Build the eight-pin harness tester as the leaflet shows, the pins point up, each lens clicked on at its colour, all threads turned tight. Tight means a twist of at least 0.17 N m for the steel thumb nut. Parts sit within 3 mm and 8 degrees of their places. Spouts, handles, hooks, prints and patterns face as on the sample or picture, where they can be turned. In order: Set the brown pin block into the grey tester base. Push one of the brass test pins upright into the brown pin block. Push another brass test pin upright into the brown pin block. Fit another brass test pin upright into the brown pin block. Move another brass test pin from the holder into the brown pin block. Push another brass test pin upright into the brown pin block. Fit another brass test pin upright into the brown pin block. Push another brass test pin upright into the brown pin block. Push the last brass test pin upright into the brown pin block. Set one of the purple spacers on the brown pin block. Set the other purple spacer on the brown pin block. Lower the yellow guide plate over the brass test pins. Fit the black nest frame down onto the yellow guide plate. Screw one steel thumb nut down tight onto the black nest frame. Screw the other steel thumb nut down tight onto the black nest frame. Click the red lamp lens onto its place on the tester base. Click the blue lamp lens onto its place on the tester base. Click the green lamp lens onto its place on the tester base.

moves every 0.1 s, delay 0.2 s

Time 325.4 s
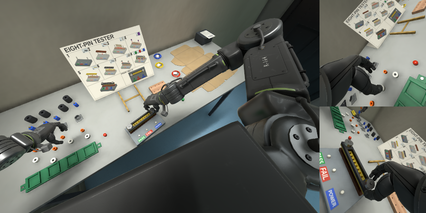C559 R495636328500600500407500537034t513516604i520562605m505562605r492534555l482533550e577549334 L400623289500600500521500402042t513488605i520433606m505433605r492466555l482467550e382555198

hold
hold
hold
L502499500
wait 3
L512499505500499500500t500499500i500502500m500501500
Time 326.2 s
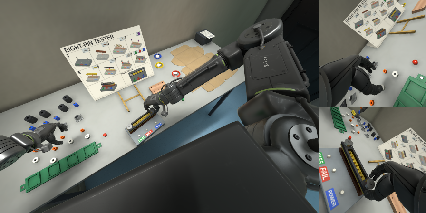C559 R495636328500600500407500537034t513516604i520562605m505562605r492534555l482533550e577549334 L400623288500600500521500402042t513488605i520433606m505433605r492466555l482467550e382555198

L525499511t500496500m500502500
L542498519500498500500t501484497i499508498m500508498r500500498l501500499
L554498525500497500500t500497500i500502500m500501500r500501500l501500500
L562498528500496500500t501486497i499508499m500508498r500500499l501500499
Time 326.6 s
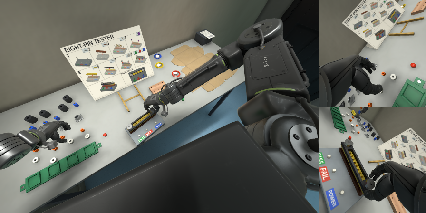C559 R495635328500600500407500537034t513516604i520562605m505562605r492534555l482533550e577549334 L405623291500600500522500403039t513486605i520435606m505434605r492466555l482467550e381556201

L566499528501496500500t499507501i500498501m500498501r500500501l500500501
L568499524501496500500
L570500518501496500500e517524574
L568500511500496499500e517488584
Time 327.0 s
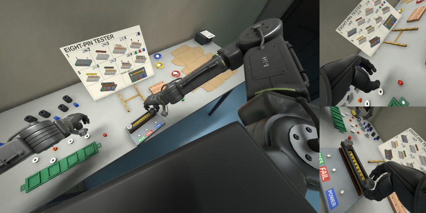C559 R495636328500600500407500537034t513516604i520562605m505562605r492534555l482533550e577549334 L426623300500600500527500404026t513478604i519440605m505439604r492466555l482467550e381567218

L563501505500497500500e521451595
L558503500500497500500e535429600
L557507498499497501500e555427600
L552511497499497501500e565443584
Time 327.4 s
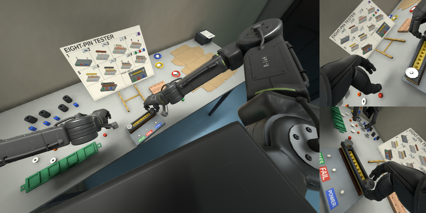C559 R495636328500600500407500537034t513516604i520562605m505562605r492534555l482533550e577549334 L449623305501600501530500405036t512485604i519437606m505436605r492466555l482467550e387567246

L541515497e558469559
L527515496500498500500e541488535
L514510497e520500516
Le508500506
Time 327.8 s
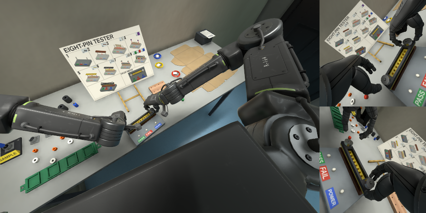C559 R495636328500600500407500537034t513516604i520562605m505562605r492534555l482533550e576549333 L465627304500600500533500406036t512485604i519437606m505436605r492466555l482467550e405547276

hold
hold
R500499499
hold
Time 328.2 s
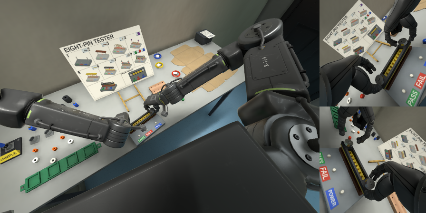C559 R495635328500600500407500537034t513516604i520562605m505562605r492534555l482533550e577549334 L468629304500600500534500406036t512485604i519437606m505436605r492466555l482467550e411547280

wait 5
L499500498
hold
hold
hold
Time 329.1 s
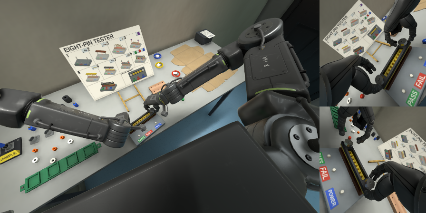C559 R495635328500600500407500537034t513516604i520562605m505562605r492534555l482533550e577549334 L468629304500600500534500406036t512485604i519437606m505436605r492466555l482467550e411547280

L499504499e502498502
R500500498e500503500 L498508499500501500500e504496504
Re502504499 L498511499e506497504
L498513499e507499505
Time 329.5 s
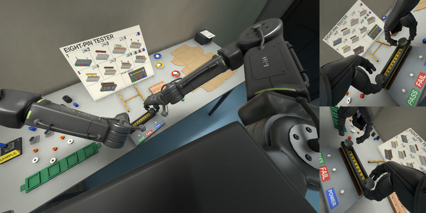C559 R495636328500600500407500537034t513516604i520562605m505562605r492534555l482533550e577549334 L467630304500600500534500406036t512485604i519437606m505436605r492466555l482467550e411547280

L499512499
L499510499
hold
hold
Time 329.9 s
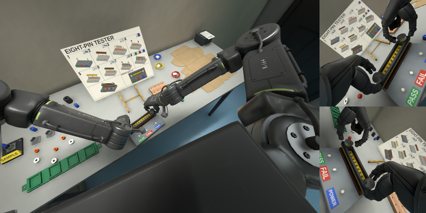C559 R495637328500600500407500537034t513516604i520562605m505562605r492534555l482533550e577551333 L467636304500600500533500406036t512485604i519437606m505436605r492466555l482467550e413548282

L500500499
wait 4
R500499498
hold
hold
hold
Rt500502500i500498500m500497500 Lt500496500i500504500m500503500
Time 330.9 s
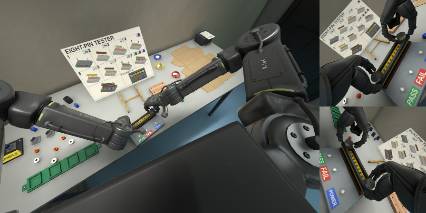C559 R495637328500600500407500537034t513516604i520562605m505562605r492534555l482533550e578551333 L467637304500600500533500406036t512485604i519437606m505436605r492466555l482467550e413549282

Rt500508500i500496500m500495500 Lt500494500i500506500m500508500
Rt500505500i500496500
Rt500504500i500496500m500495500 Lt500495500i500506500
Rt500503500i500496500m500495500 Lt500496500i500505500m500504500
Rt500503500i500496500 Lt500496500i500502500
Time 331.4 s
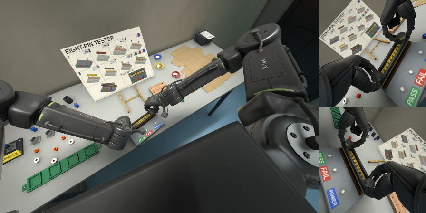C559 R495637328500600500407500537025t513521604i520558605m505558605r492534555l482533550e578551333 L467637304500600500533500406025t512480604i519442606m505443605r492466555l482467550e413549282

Rt500501500i499500500m500501500 Lt501488497i499508498m500506498r500500499l500500499
Rt501513496i499494498m500494497r500500499l500500499 Lt503474490i498514495m500512494r500500497l500500498
Rt503526490i498487496m499487494r500500497l500500498 Lt505465483i498520492m499516491
Rt503531487i498484495m499484493 Lt504467484m499515492l501500498
Rt502524491i498488496m500487495l501500498 Lt504469486i498519493m500515494r500500498l501500498
Ri498487496r500500498l501500498 Lt504469486i496520493r500500498
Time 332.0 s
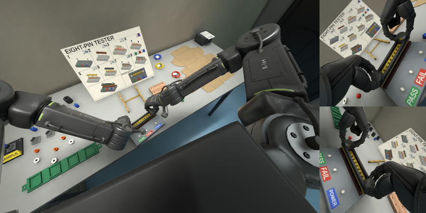C559 R495637328500600500407500537020t513523604i520556605m505556605r492534554l482533549e578552333 L467637304500600500533500406019t512477604i520444606m505446604r492466553l482467549e413550282

Rt503524491r500500498 Lt504470487i496519493m500513495r500500498l500500498
Rt503525490i498488496r500500498l500500498 Lt503475490i497516495m499510496r500500498l500500498
Lt502480493i498513496m499508497r500500498
Rt502524491r500500498l500500498 Lt501485495i498510497m501504498r500500498l500500498
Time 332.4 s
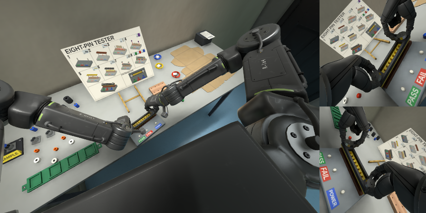C559 R495637328500600500407500537019t513523604i521555605m505555605r492533552l483533547e578552333 L467637304500600500534500406018t513477604i520444606m506447605r492466551l482467547e413549282

Lt501491498i498508498m501502499r500499498
R500502499 Lt501492498i499507498l500499498
R500504499t502523491r500501498l500501499e500506500 L500499499500502500500t501489498i499508498m500504499
Re501508499 L500500499500513500500t502483495i498511497m500507498r499499499
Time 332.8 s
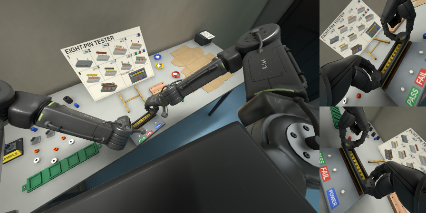C559 R495637328500600500407500537019t513523604i520555605m505555605r492533549l482533545e578552333 L467637304500600500534500406020t513478604i520444606m505446605r492466548l482467544e413549282

Rt503526490i498488496m499487495l500501499 L500500499500525500500t503475491i498515495m499511496l500499500
Rt503531486i498485495m499485493r500501499l500501499 L501500499500534500500t502477492i498514495m500510496e479490485
Rt504535483i497483494m499483492 L501499498500535500500t500481494i498512496m500506497r500499499l500499500e471499478
R500503499 L501499498500525500500i498513496
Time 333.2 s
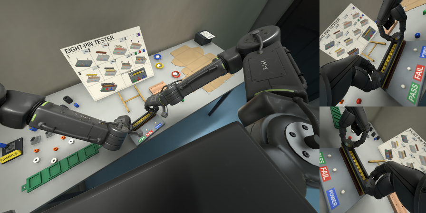C559 R495637328500600500407500537019t513523604i520555605m505554605r492534548l482534544e578553333 L466637304500600500517500401019t514477604i520444606m505448605r491465547l482465543e412547281

Rr499501499 L501499498t497479492i498514495m500506497
Rt505534483i498484494m500485493 L502499499500505500500t496475490i498518494m500508496
Rt504532485i498486495m500486494 Lt496474490
Rt504530487i498487496m501487495r500501500 L502499499t496472488i498520493m500510496
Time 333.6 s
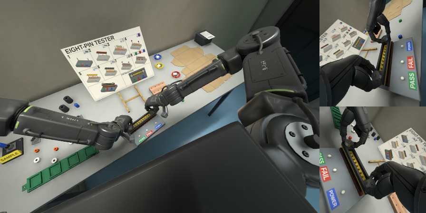C559 R495638328500600500407500537018t512523604i520554605m504554604r492535547l482535543e579553333 L466637304499600500490500400018t517476604i519443606m504448604r491464547l482465543e405547276

Rt503527489i498488496m501488495 Lt497478492i499516495m500507497
Rt503526489i498489496 Lt499492498i500505499m500502499
Rt503525490m500489495 Lt500501500i500499500m500499500
Rt502524491i498490497m499490496 Lt500501500i500499500m500498500
Rt503526490i498489497m499489496 Lt500502500i500498500m500498500
Rt504531487i498487496m499487495 Lt499502500i500498500m501497500
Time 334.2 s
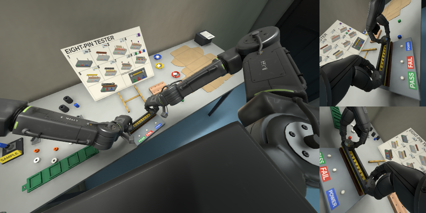C559 R495638328500600500407500537019t513523604i520554605m505554605r492536547l482535543e578553333 L466637304499600500489500401021t517478605i519441606m504448605r491464547l482465543e404547275

Rt504532486i498485495m500486494 Lt499504500i500496500m501493500r500501501l500501501
Lt497504500i500497499m501491500r500502503l500500502
Li501500499m502491500r500502505l500501503
L500500499t497501500m501496501l501502505
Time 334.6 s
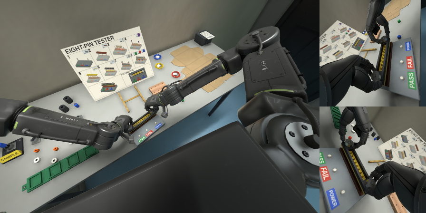C559 R495638328500600500407500537018t513523604i520555605m504554605r492536547l482535543e578553333 L466637304499600500489500401027t516481605i519438606m504443605r492465547l481465543e404547275

Rt503530487i498486495 Lm501500501
Lr500500502l500500502
Lt499500500r500500502l500500501
Ll500500501
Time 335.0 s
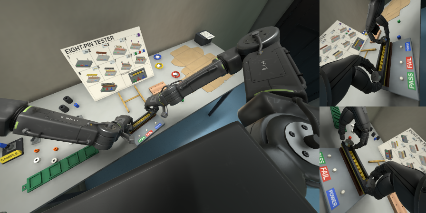C559 R494638328500600500407500537018t513523604i521554605m505554605r492536547l482535543e578553333 L467637304499600500489500401032t513482605i520439605m506438606r492466552l482467548e404547276

Lr500500502
Rt503529488i497487496m500487495
Rt502522492i498490497m500490496 Lr500500502l500500501e497502498
R500502499t501508498i499497499m500496499 L500497499
R500501499t500499500i501500500m500501500e501504499 L500494499e495502494
Rt500499500i500501500e503505499 L500491500e492501494
R500499498t500499500i500502500m500502500 L500489500e491501492
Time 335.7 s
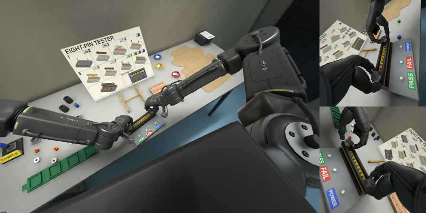C559 R494638328500600500407500537019t513523604i521555605m505554605r492536547l482535543e578553333 L466637304500600500489500401031t513482604i520439605m506439606r492466555l482467550e404548275

R501496498t500499500i500503500m500502500 L500488499e491500492
R501494499t500496500i500505500m500505500r500499501l500500501 L500488499e493500493
R500494499i500505500m500505500r500500503l501498502 L500491498
Rt500497500i499503500r500499503l500498504
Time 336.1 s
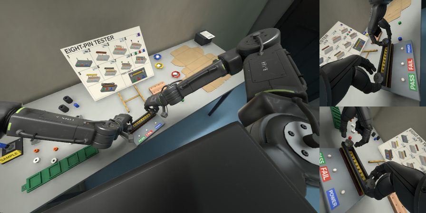C559 R495637328500600500407500537024t512520604i521557605m505557605r492536547l482535543e579554333 L467633304499600500489500401031t513482604i520439605m506439606r492466556l482467550e402547273

Rt500499500r500499506l500499503
Rl500500502
Rr500499504l500500501
Rt500499500i500501500m501501500r500499502l500500501 L498500499t500502500i500499500m500499500
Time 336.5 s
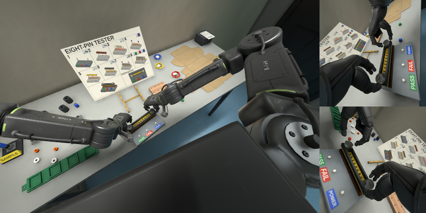C559 R495636328500600500407500537032t512517604i520561605m505561605r492535551l482533546e579553333 L467631304499600500489500401031t513482604i520439605m506439606r492466556l482467550e400548272

Rl500500501 L490501498501503501500e489502489
Rr500500501l500500501 L480502496501507502500e479506478
Rl501500501 L470503495502512505500e470508464
Rl501500501 L465504493503516507500e469509458
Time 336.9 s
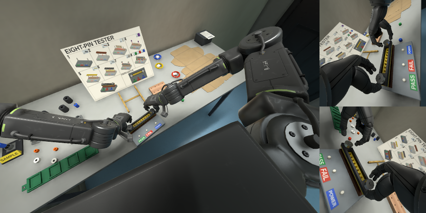C559 R494636328500600500407500537033t512517604i520562605m505562605r492534555l482533547e579553332 L466631304499600500489500401033t513484604i520438605m506438606r492466556l482467550e399548270

Rl500500501 L464505493504518508500e472506458
R501498499l500500502 L465506493504519508500e477503460
R503489500501501500500e505496498 L467506494504519508500e480501462
R507479502500503500500e515493494 L468506495504519508500e483501464
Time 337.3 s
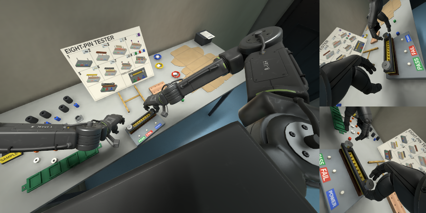C559 R495636328500600500407500537033t512516604i520562605m506562605r492534555l482533549e580553333 L455633302493600504472502404034t513484604i520438605m506438606r492466556l482467550e390550258

R522474509500508500500e531494485 L468507494504519508500e487501467
R537475517500514500500e544492477 L468509494504519508500e488502467
R548482522500519500500e551499469 L467513494504519508500e490504469
R551488523500521500500e549503466 L467518494504518508500e492508471
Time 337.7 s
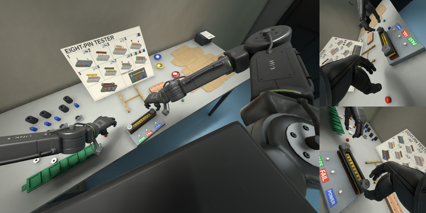C559 R497630329500600500408500540033t512516604i520562605m506562605r492534555l482533550e585551331 L443635301485598511451502413034t513484604i520438605m506438606r492466556l482467550e384551245

R551494523500523500500 L473521495503513506500e496514479
R551496523500523499500 L482522497502508504500e498516487
R551497524500523499500 L491516498e500514494
R551497523500521499500 L497508499500502501500
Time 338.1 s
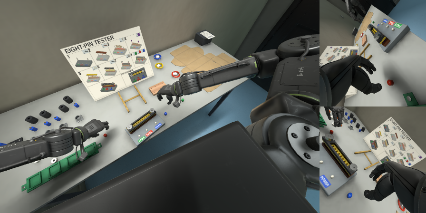C559 R513625337499600500420500560033t512516604i520562605m506562605r492534555l482533550e601551320 L432640299480596519433501425034t513484604i520438605m506438606r492466556l482467550e380553235

R545498520501516500500
R536498516501511500500
R522499509500506500500
hold
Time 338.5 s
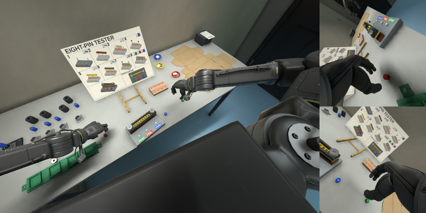C559 R530625345500600500438500578033t512516604i520562605m506562605r492534555l482533550e613551308 L430645299479596520431500428034t513484604i520438605m506438606r492466556l482467550e380556233

hold
hold
hold
hold
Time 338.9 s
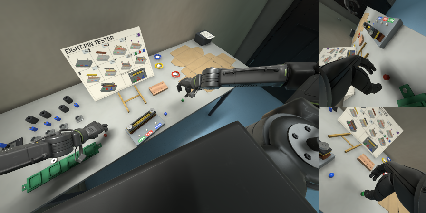C559 R536624348499600500442500581033t512516604i520562605m506562605r492534555l482533550e615552304 L430645299479596520431500428034t513484604i520438605m506438606r492466556l482467550e380556233

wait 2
L501506500t500497499m500502499
L502513501t501487498i499505499m499506498r500500498l501500499e502516500
L502520501t500497500i500501500m500502500r500500499l501500500
L502524500t501488497i499506499m499506498r500500498l501500499
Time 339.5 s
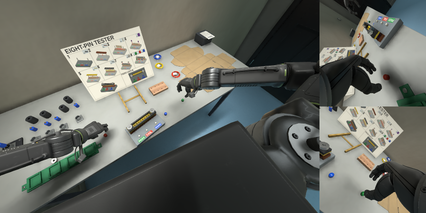C559 R536624348500600500442500581033t512516604i520562605m506562605r492534555l482533550e615552304 L430645299479596520431500428034t513484604i520438605m506438605r492466556l482467550e380556233

L501522500t499505501i500499501m500498501r500500501l500500501
L501518499
L500511499t499508502l500500501
hold
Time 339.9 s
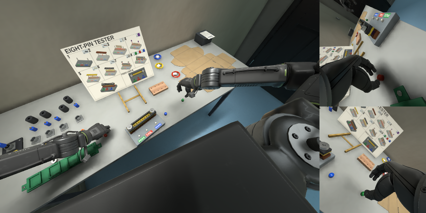C559 R536624348500600500442500581033t512516604i520562605m506562605r492534555l482533550e615552304 L430652300479596520431499428019t513474603i519442605m505443604r492466554l482467549e382563234

L500502499
Li501499500
hold
hold
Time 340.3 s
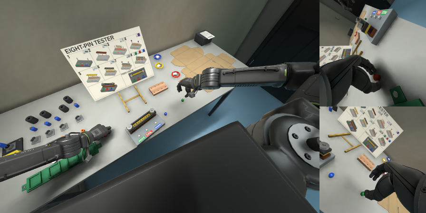C559 R536624348500600500442500581033t512516604i520562605m506562605r492534555l482533550e615552304 L430655300479596520431500428029t512482605i519440605m505440605r492466556l482467550e382566234

Lt500494500i501504500m500505500
Li500504500
Lt500494500m500505500
Lt500495500i500505500m500505500
Lt500495500m500505500
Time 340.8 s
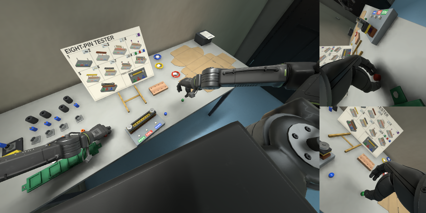C559 R536624348500600500442500581033t512516604i520562605m506562605r492534555l482533550e615552304 L430655300479596520431500428024t512478605i520441605m505443605r492466556l482467550e382566234

Lt500495500i500505500m500505500
Lt500495500i500505500m500505500
Lt500495500i500506500m500505500
Lt500500499i500506500m500500499
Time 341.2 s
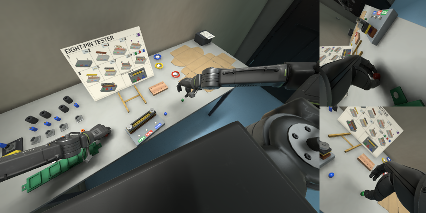C559 R536624348500600500442500581033t512516604i520562605m506562605r492534555l482533550e615552304 L430655300479596521431500428014t512473605i520444606m505449605r492466556l482467550e382566234

L499502498t500498499i500503499m500502499
Lt501492497i500504498m500504498r500500499l500500499
Lt501486496i500505498m500507498r500500498l500500498
Lt502483495i499507498m500507497r500500497
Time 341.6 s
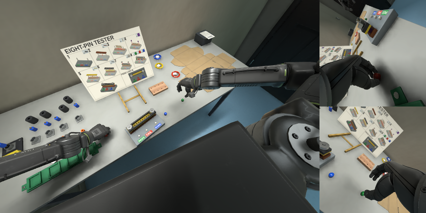C559 R536624348500600500442500581033t512516604i520562605m506562605r492534555l482533550e615552304 L430655300479596521431500428012t512473605i520447606m505450605r492466556l482467550e382566234

Li499508498l501500498
L500495498t501486495r500500498l501500498
L500483498r500500498
L503466499t501489496m499505498r500500498l500500498
